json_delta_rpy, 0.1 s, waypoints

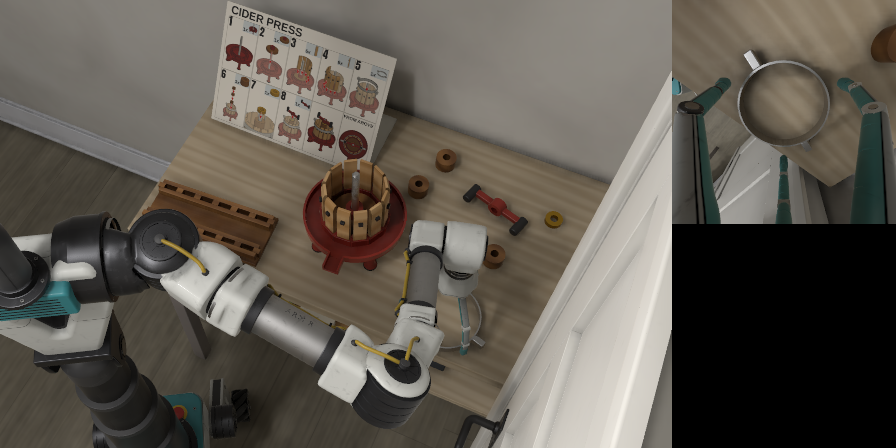R 84 -704 38, 0 0 -100, -32 -95 0, 174, tips 0 -93 200, 81 47 200, -81 46 200. Base. Camera -576 -401 1595, 50 -5 -87, -12 -99 -1

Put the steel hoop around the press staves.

{"arm": {"position": {"x": -0.1, "y": -0.4, "z": -19.9}, "rotation": {"roll": -0.4, "pitch": -0.1, "yaw": 0.5}, "index": {"index_x": -0.1, "index_y": 0.0, "index_z": 0.1}, "middle": {"middle_x": 0.0, "middle_y": -0.1, "middle_z": 0.0}}, "base": {"forward": 0.3, "left": -0.9, "turn_left": 0.0}}
